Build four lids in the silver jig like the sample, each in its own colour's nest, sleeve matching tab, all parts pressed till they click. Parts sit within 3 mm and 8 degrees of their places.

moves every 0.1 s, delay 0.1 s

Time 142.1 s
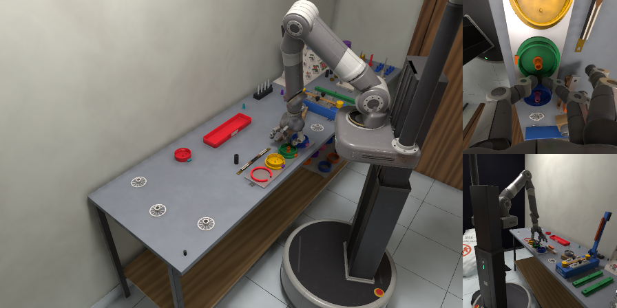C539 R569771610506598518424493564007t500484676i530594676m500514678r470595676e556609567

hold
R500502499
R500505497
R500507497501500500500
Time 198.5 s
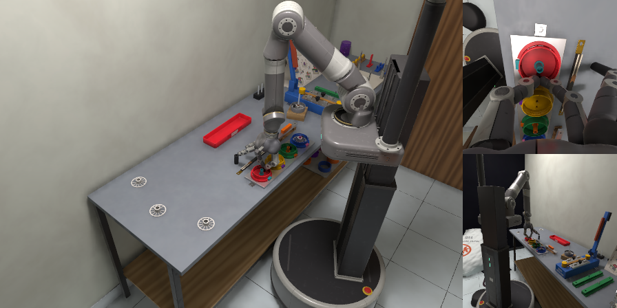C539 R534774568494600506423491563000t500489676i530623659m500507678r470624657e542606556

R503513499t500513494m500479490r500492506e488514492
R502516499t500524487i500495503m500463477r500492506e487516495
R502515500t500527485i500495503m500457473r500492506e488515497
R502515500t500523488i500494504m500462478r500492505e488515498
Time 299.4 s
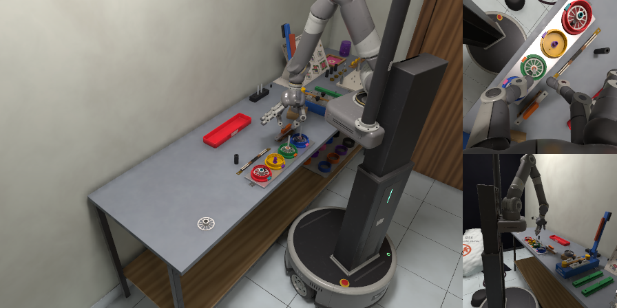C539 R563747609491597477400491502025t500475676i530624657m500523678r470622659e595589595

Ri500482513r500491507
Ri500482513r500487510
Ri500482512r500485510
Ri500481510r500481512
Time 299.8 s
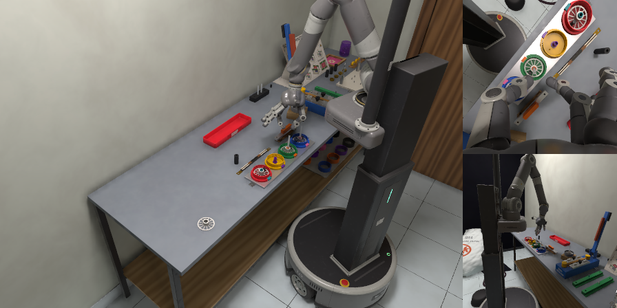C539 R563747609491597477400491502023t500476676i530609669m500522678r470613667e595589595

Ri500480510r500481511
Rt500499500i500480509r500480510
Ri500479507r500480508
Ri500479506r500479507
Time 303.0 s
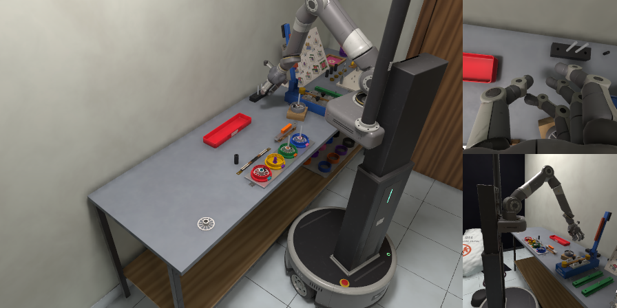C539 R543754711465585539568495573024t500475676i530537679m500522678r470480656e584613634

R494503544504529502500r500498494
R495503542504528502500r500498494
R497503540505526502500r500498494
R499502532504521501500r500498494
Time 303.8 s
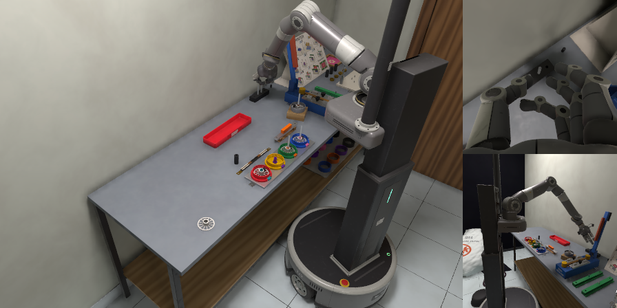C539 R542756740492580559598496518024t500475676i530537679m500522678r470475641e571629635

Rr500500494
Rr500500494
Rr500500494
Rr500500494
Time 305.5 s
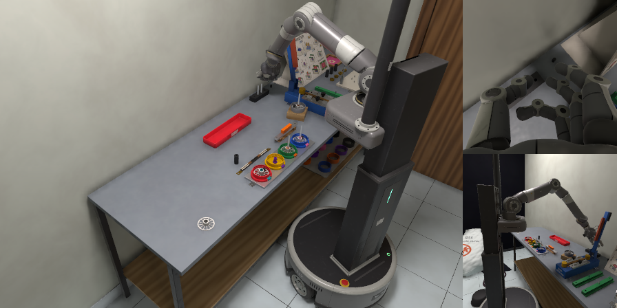C539 R550759755494580560599496515024t500475676i530537679m500522678r470475626e578635648

R508510518
R508512517
R507512516
R507513516
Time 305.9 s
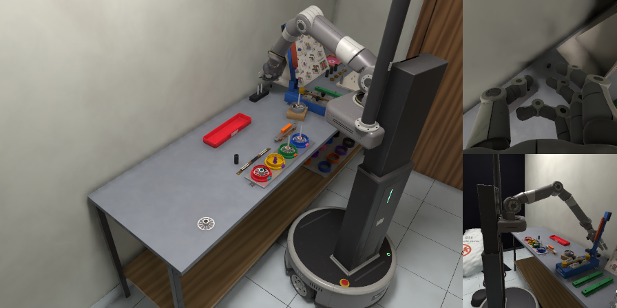C539 R553764763494580560599496515024t500475676i530537679m500522678r470475626e582641655

R507513516
R507514515
R506514515501499500500
R506515515
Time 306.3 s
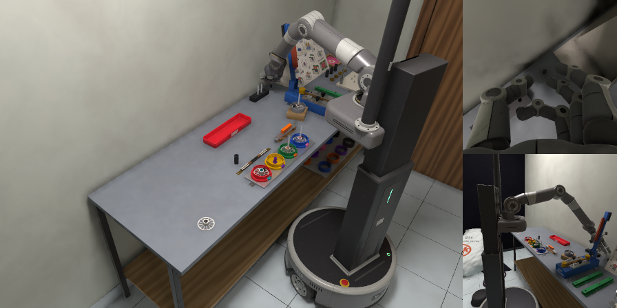C539 R556770770494580560599495515024t500475676i530537679m500522678r470475626e586649661

R505515515500498500500
R505513515
R504510512500499501500
R502506506500499501500
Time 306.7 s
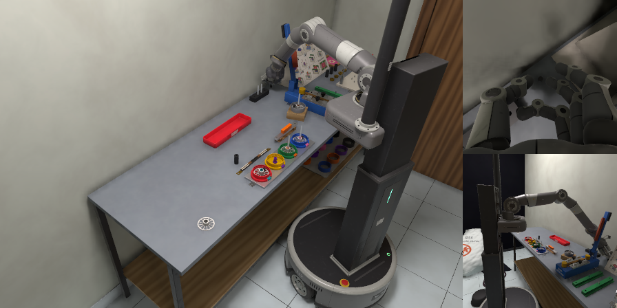C539 R558776777493580560598495517024t500475676i530537679m500522678r470475626e590657666

hold
hold
hold
hold
hold
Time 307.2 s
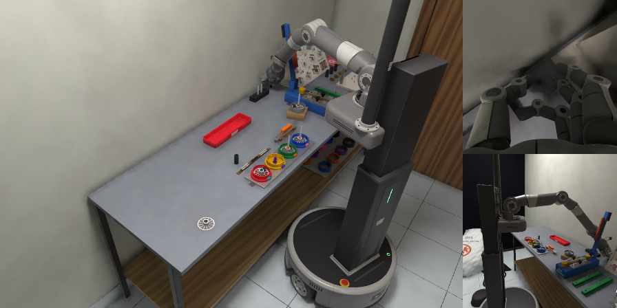C539 R558777778492580560598496518024t500475676i530537679m500522678r470475626e591657667

hold
R500505500
R500511500
R500513500
R500509500
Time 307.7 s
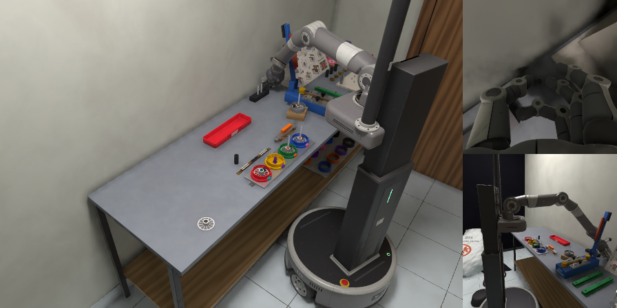C539 R558781778492580560598496518024t500475676i530537679m500522678r470475626e591661667

R500506499
hold
hold
hold
Rt500502501m500498500
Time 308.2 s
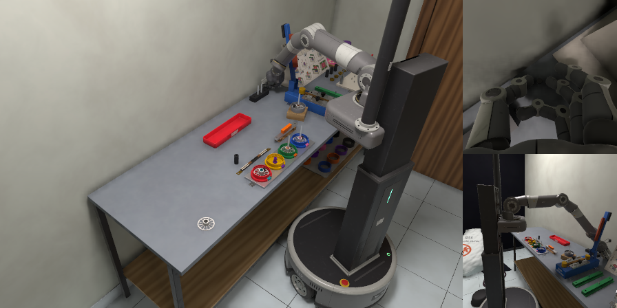C539 R558782778492580560598496518024t500475676i530537679m500522678r470475626e590662667

Rm500495498
hold
Rt500503500m500495498
Rt500504500m500495498
Rt500504500m500495498
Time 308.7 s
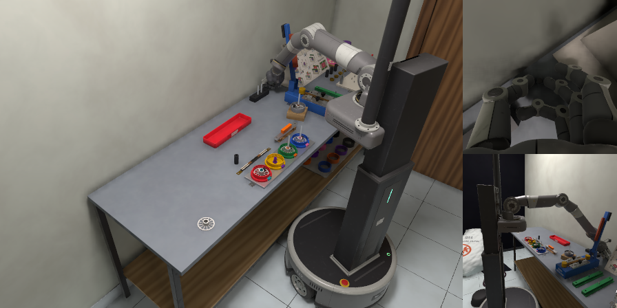C539 R558782778492580560598496518015t500478676i530537679m500516676r470475626e590662667

Rt500504500m500495498
Rt500504500m500496499
Rt500505500m500496499
Rm500496498
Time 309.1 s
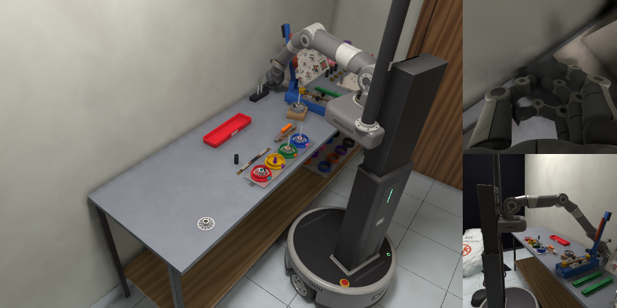C539 R558782778492580560598496518008t500481677i530537679m500513675r470475626e590662667

Rt500506499
Rt500507498
Rt500508497
R500498500t500508497
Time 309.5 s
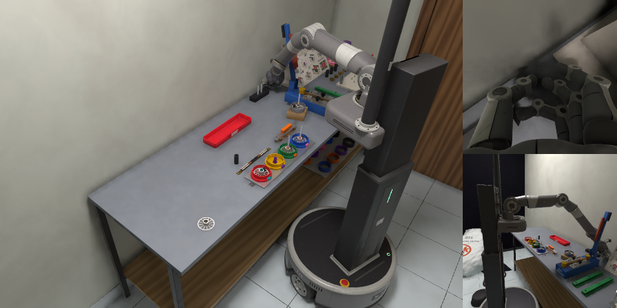C539 R558782778492580560598496518007t500484677i530537679m500514675r470475626e590662667

R500495500
R500492500
R500492499
R500492496500501499500
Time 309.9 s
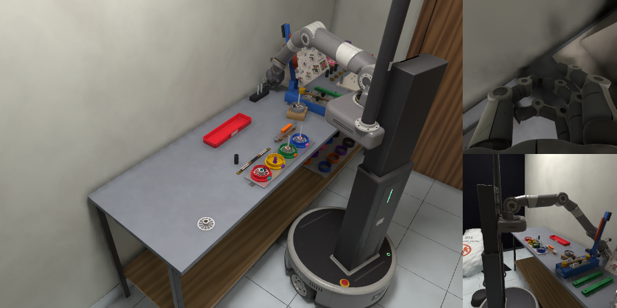C539 R558780778492580560598496518007t500485676i530537679m500515675r470475626e590660667

R499491492499502499500
R498488490499503498500
R500487489499503498500
R498486487498503498500
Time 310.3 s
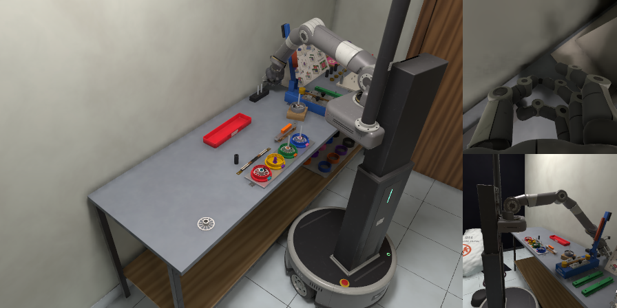C539 R558774773496581559599494515007t500485676i530537679m500515675r470475626e587654663

R498485486498503498500
R498484483499503498500
R498484480498501498500
R497484476498499499500
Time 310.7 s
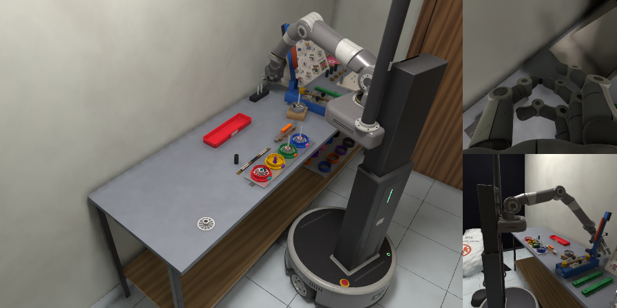C539 R557768766500582557599492512007t500485676i530537679m500515675r470475626e583645657

R498486473499497499500
R497490468500494499500
R494493463500492500500
R494498459500490501500
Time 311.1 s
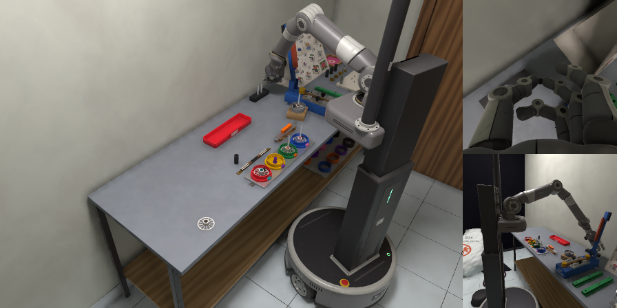C539 R555763751496582557598491520007t500485676i530537679m500515675r470475626e579634648

R493503457500487502500
R493507456501485502500
R493509456501484502500
R492511456501483502500
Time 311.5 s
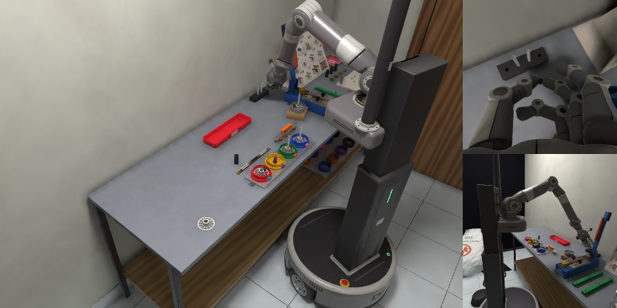C539 R552765732481581555591494541007t500485676i530537679m500515675r470475626e574628637

R493513458501482502500e489501486
R494515458500481502500e491504491
R493516458500481502500
R493515459500481502500
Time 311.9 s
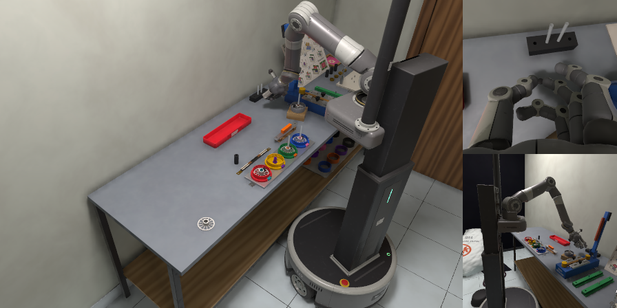C539 R549771712463580548576495565007t500485676i530537679m500515675r470475626e569630632

R492514459499481501500
R493514459499483500500e494506496
R493513461500485500500e492508494
R494510468500488500500e494506495
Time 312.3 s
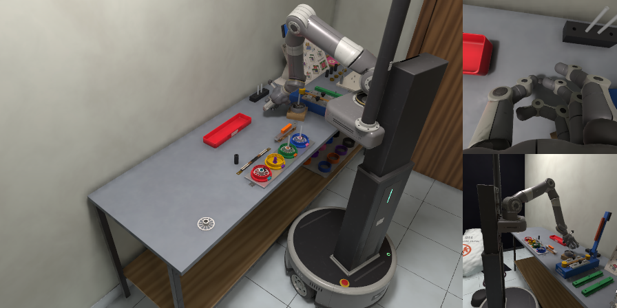C539 R545777694452579537556495583007t500485676i530537679m500515675r470475626e566632630

R496508478499492500500e496505497
R498508489499495500500
R500509497
R501507500
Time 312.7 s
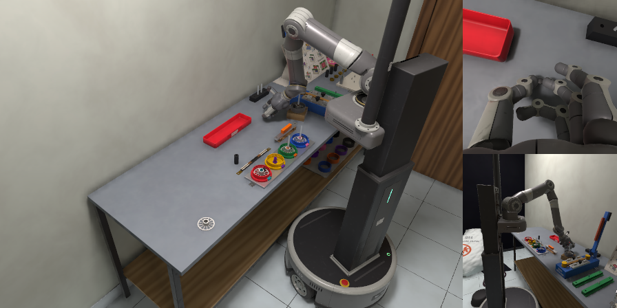C539 R544781688449580532549496587007t500485676i530537679m500515675r470475626e565635630

R500504500
hold
hold
R500500501
hold
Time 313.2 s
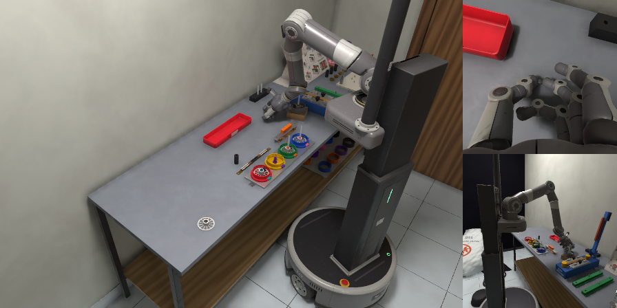C539 R544782688449580532549496587007t500485676i530537679m500515675r470475626e565636630

Rt500497499m500502499
hold
hold
Rt500497499m500502499
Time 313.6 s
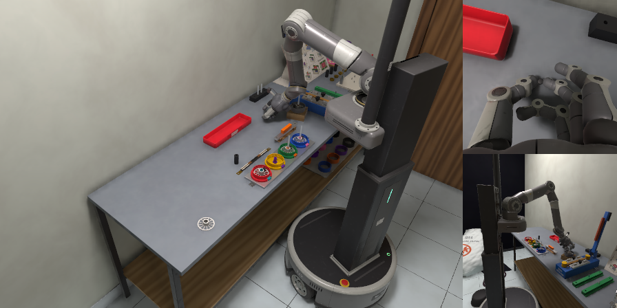C539 R544782688449580532549496587011t500483676i530537679m500517674r470475626e565636630

Rt500497499m500503500
Rt500496500m500505502
Rt500495500m500505501
Rt500495501m500504502
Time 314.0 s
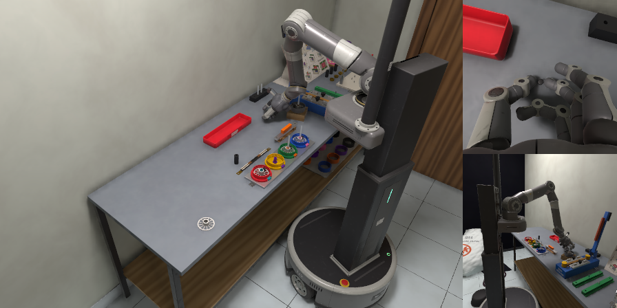C539 R544782688449580532549496587017t500480675i530537679m500520675r470475626e565636630

Rt500495500m500503501
Rt500495500
Rt500495500m500501501
Rm500501501
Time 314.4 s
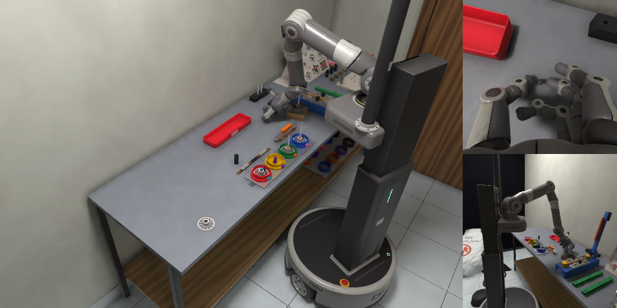C539 R544782688449580532549496587026t500474675i530537679m500524676r470475626e565636630

hold
Rm500502502
Re507497509
Re515491517
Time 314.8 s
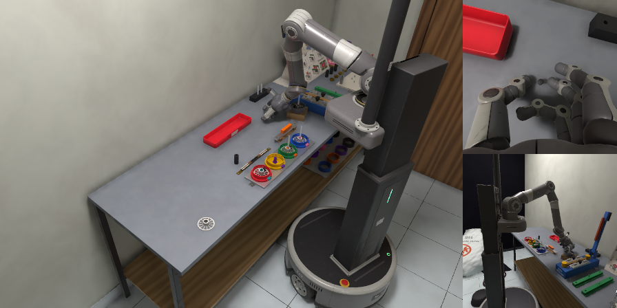C539 R544782688449580532549496587031t500471676i530537679m500526678r470475626e566635632

Re519490521
Re521491522
Re521492521
Re521493520
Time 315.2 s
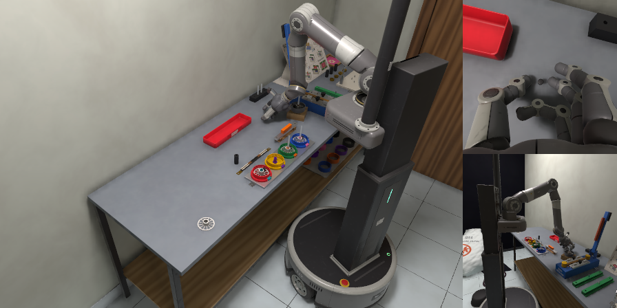C539 R544782688449580533549496587032t500471676i530537679m500526678r470475626e574632641

R500500500500500500500e522495521
Re522496520
Re522497519
R500499500e522497518
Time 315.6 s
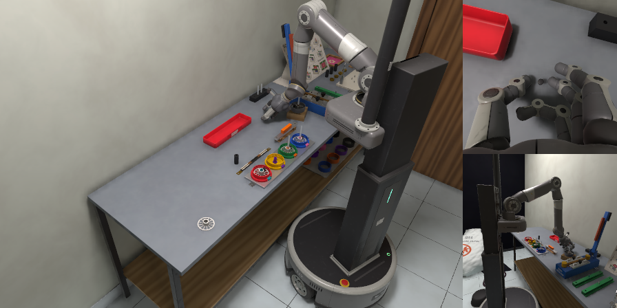C539 R544783688449580533549496587032t500471676i530537679m500526678r470475626e581630648

Re523498518
Re522500517
Re522501516
Re522502516
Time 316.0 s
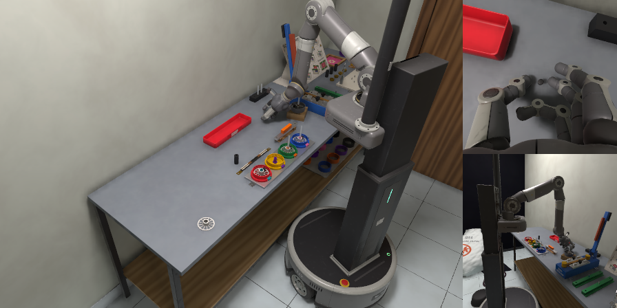C539 R544782688449580533549496587032t500471676i530537679m500526678r470475626e593630657

R500498500e521500514
R500489500499500499500e515490503
R500480500498499496500e507478490
R498476500495497490500e497470478
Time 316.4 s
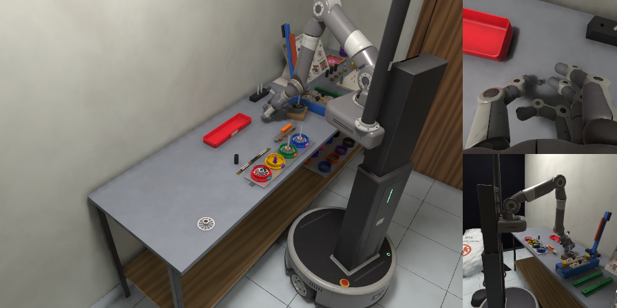C539 R544778688451582531549495587032t500471676i530537679m500526678r470475626e599625658

R497476501492496485500e493469473
R497478502492496482500e495476476
R498480502492496480500
R498485502494497484500
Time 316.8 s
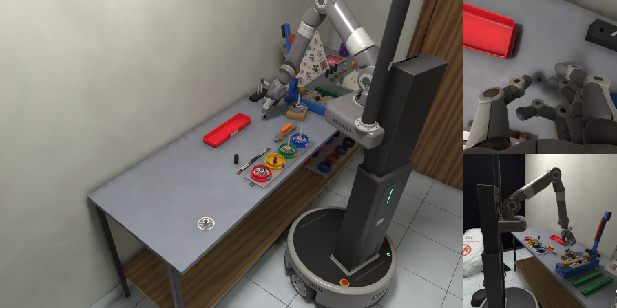C539 R544768688472594519542494591032t500471676i530537679m500526678r470475626e597614648

R498493501497499492500
R500499500
hold
hold
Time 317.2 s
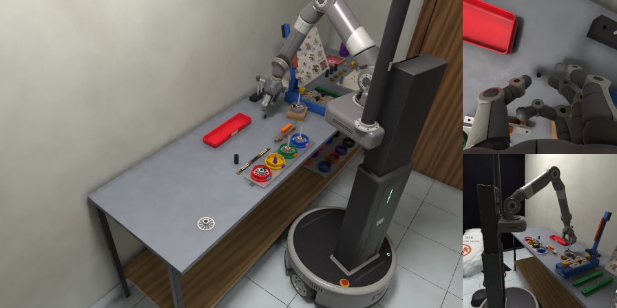C539 R544766688479596516541494591032t500471676i530537679m500526678r470475626e596614647

R499490501499499497500i500571491m500501500r500544549
R499485501497498493500i500578487r500622549
R499504501495497488500i500568482r500647521
R498528502495497485500i500526486
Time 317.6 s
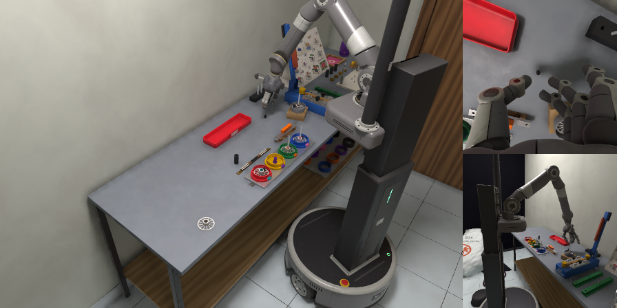C539 R544764688488599512537493592032t500471676i530608670m500527678r470572683e595615646

R497533502496497487500i500514490
R498524501497498491500i500512491
R501511500
R500503499500500499500r500501499
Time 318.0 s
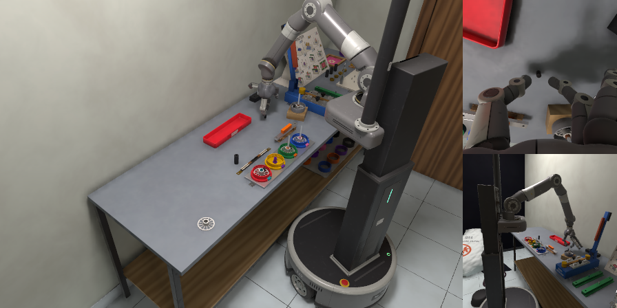C539 R543775689502600507534493594033t500471676i530623658m500527678r470624657e586626648

hold
R500500500
hold
hold
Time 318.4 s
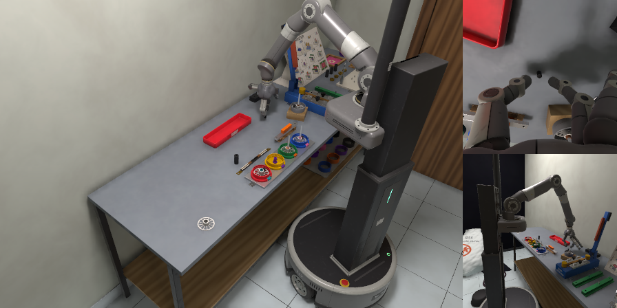C539 R543775689503600507534493594033t500471676i530625657m500527678r470625657e585626648

hold
hold
R500506501t500504501m500494500
R501512502
R501514501t500505500m500494500
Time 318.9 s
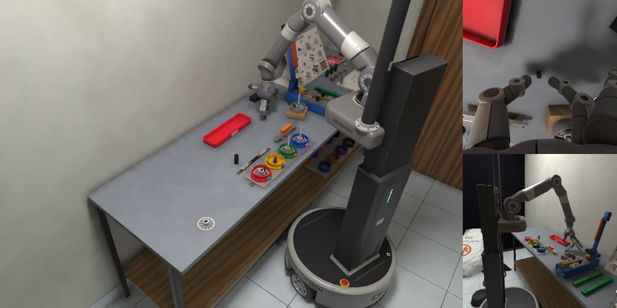C539 R543777689503600507534493594029t500473676i530625657m500525678r470625657e585628649

R500511500t500506500m500494500
R500506499t500506500m500494500
R500503500t500506500m500494500
Rt500506500m500494500
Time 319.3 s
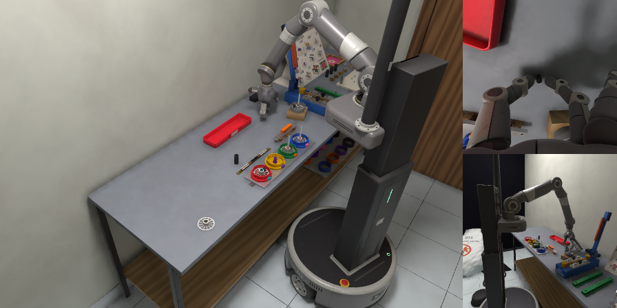C539 R543781689503600507534493594016t500479676i530625657m500518678r470625657e584630650

Rt500506500m500494500
R500499500t500506500m500494500
Rt500502499m500496498
R500498500t500504498i500497502m500492496r500497502
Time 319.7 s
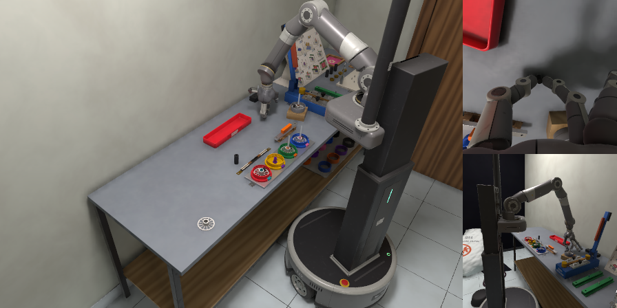C539 R543781689503600507534493594008t500483677i530625657m500514680r470625657e584630650

R500491500500499500500t500506497i500493506m500488494r500493506
R500481499500497500500t500507497i500493506m500489495r500493506
R501469496500493500500t500508497i500492506m500489496r500492506
R502462490500489500500i500492506r500492506
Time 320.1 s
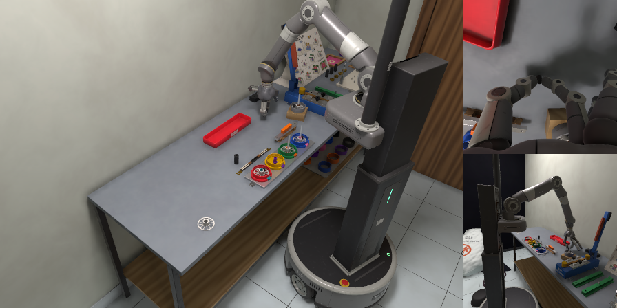C539 R543775689502600507530493595007t500483676i530619662m500513678r470619662e587624648

R502466473500485500500i500492506r500492506e515468486
R503476456499483499500i500492505r500492505
R503486447499483499500i500492505r500492505
R504494443500482500500i500492505r500492505
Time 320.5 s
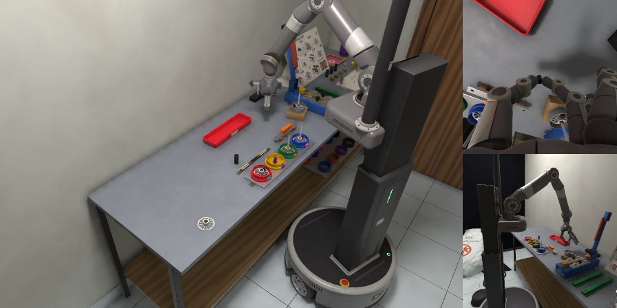C539 R544762675500600507507492599007t500484676i530609669m500513678r470609669e591610639

R504499442500482500500i500492505r500492505
R504500443499483499500
R504500443499483499500
R504500443500483500500
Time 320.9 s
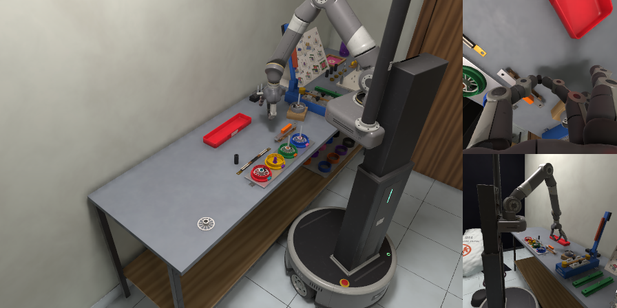C539 R546761649499600507480492598007t500484676i530600674m500513678r470600674e588603626

R505500443500483500500
R505500443499483500500
R504500443499483499500
R504500443499483499500e493495468
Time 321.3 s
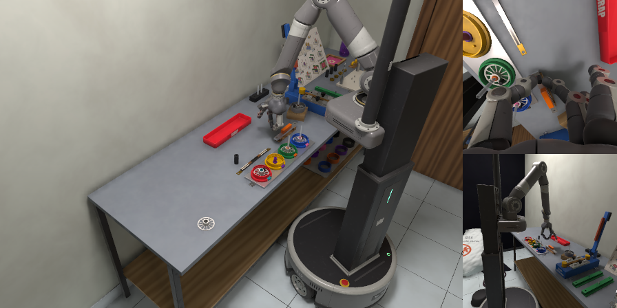C539 R548761626496600507458492590007t500484676i530600675m500513678r470600675e585600615

R505502443499482500500e493497467
R505504445500483500500e492499464
R504508451500485500500e488504463
R503514459499487500500
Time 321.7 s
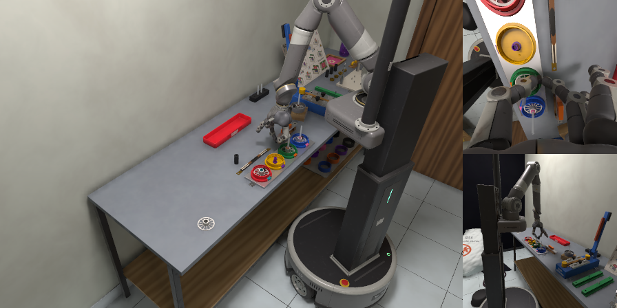C539 R551763598495600506433492573007t500483676i530600675m500513678r470600675e580599594

R502518476499490500500
R501518492500493500500
R500511499
hold
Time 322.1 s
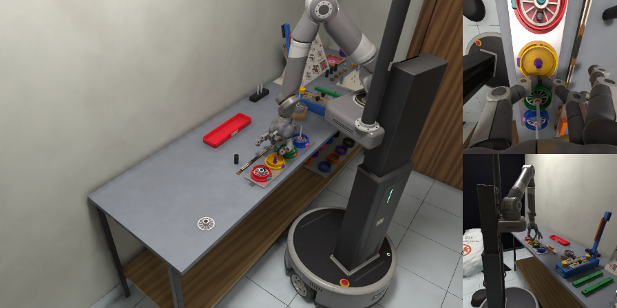C539 R551769589495600505423493564007t500484676i530600675m500513678r470600675e575604585

R500500500
hold
hold
hold
hold
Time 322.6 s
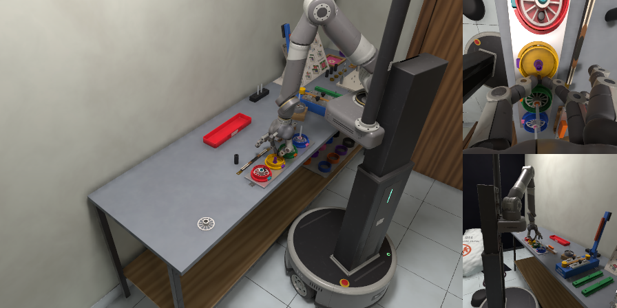C539 R551770589494600505423492564007t500484676i530600675m500513678r470600675e574604584

R501507499
R501513499500500499500
R500512499
R500507500
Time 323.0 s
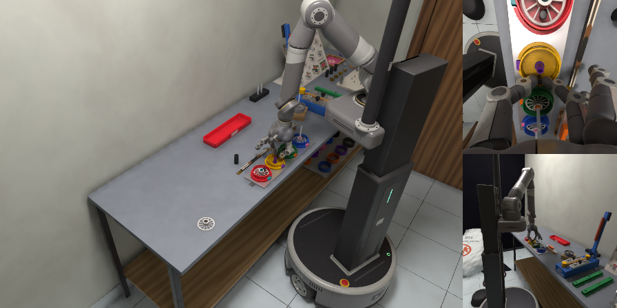C539 R551774589495600505423493564007t500484676i530600675m500513678r470600675e571608582

R500504500
R500504500
hold
hold
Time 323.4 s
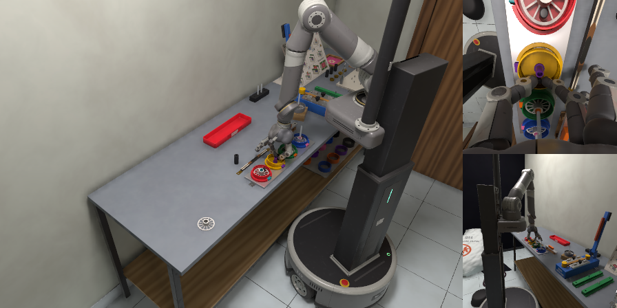C539 R551776589495600505423493564006t500484676i530600675m500513678r470600675e569609581

Rt500506498i500499500m500490497
Rt500505498m500492497
Rt500503499i500501499m500495498r500501499
Rt500501500i500501500m500498499r500501500
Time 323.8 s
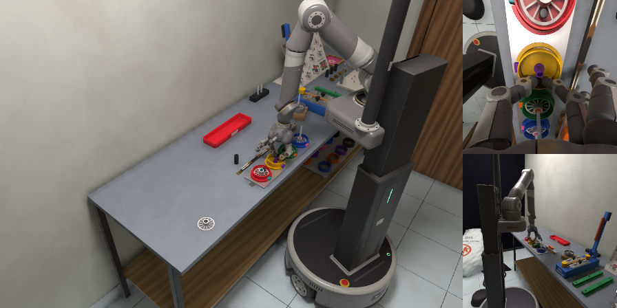C539 R551776589495600505423493564007t500484676i530599675m500514679r470599675e569609581

R501501500t500499500m500501500r500501500
Rt500498500m500502500r500499500
Rt500496500m500503500
Rr500499500
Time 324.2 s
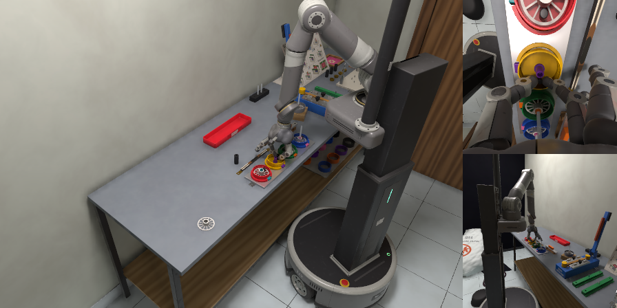C539 R551776589495600505423493564008t500483676i530600675m500515678r470599675e569609581

Rt500496500m500503500
Rt500496500
R501500500t500495501m500504501
R501497500m500505501
